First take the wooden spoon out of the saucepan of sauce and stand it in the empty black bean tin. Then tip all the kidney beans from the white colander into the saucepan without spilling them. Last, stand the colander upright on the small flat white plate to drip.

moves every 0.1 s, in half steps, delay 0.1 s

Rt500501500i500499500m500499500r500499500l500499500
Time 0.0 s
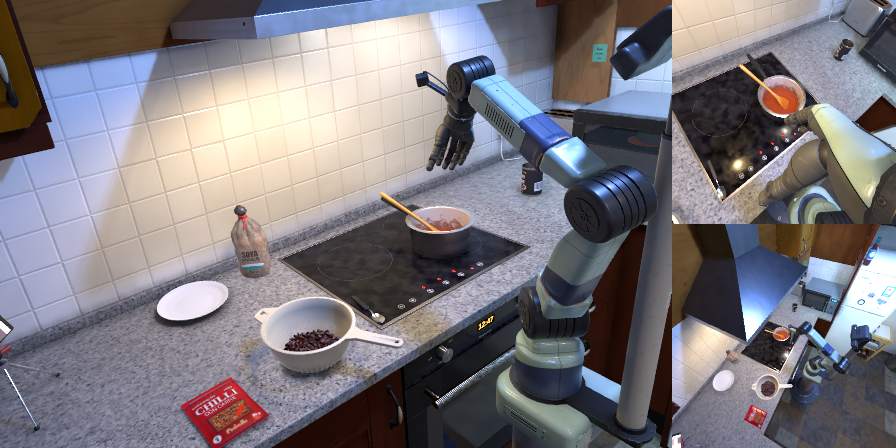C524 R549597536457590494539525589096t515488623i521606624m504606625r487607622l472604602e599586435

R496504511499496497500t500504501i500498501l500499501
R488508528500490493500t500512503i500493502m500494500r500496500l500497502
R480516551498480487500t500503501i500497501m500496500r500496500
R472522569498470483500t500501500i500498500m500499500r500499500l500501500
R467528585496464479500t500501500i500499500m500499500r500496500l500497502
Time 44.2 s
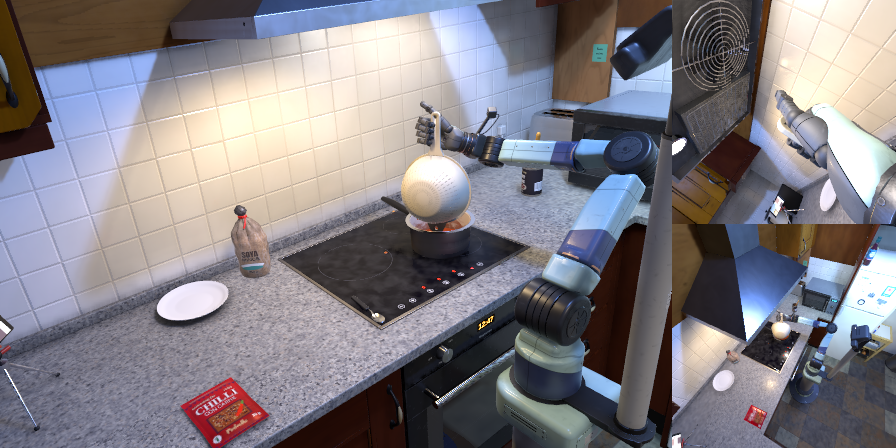C524 R549586594424461448449486585000t564596579i522546566m505546562r488543557l471545553e656602520

R538500554478500515500
R540502558478500515500
R543506562475500516500
R549512567474500517500
R548516569473502519500
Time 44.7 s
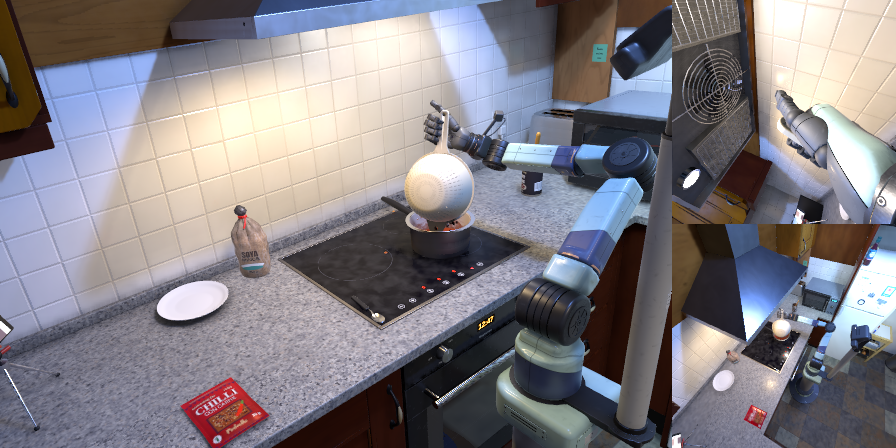C524 R558586607429445456450495586000t564596579i522546566m505546562r488543557l471545553e658608526

R550520570473502519500
R545522565474502517500
R538522554478500515500
R526516538484500512500
R514510520
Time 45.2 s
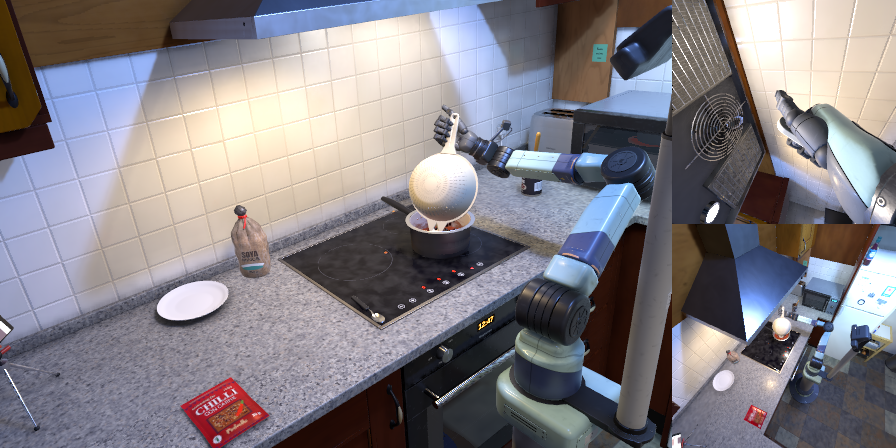C524 R568590621437429468451504587000t564596579i522546566m505546562r488543557l471545553e661615531

R507504508
R502500501497500501500
R500500500
hold
hold
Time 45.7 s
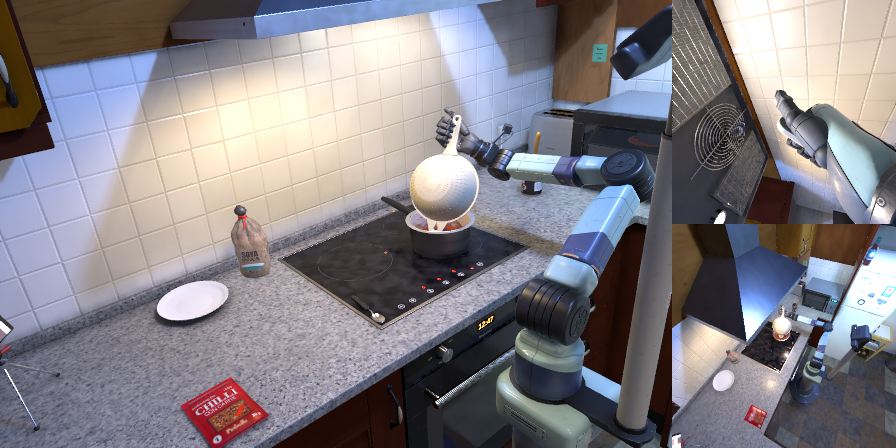C524 R569591623438427470451506587000t564596579i522546566m505546562r488543557l471545553e661616532

R490488485506500497500
R479474469511500493500
R462460446520500486500
R452452431524500482500
R442448416531498479500
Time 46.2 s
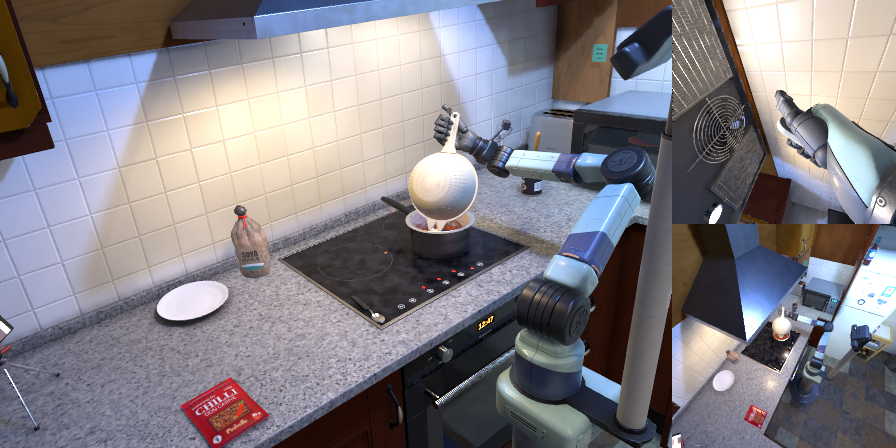C524 R565587617435433465451502587000t564596579i522546566m505546562r488543557l471545553e659611528

R436450408534498478500
R433454404536498477500
R431462400536500477500
R432472398537498475500
R432480398537498475500
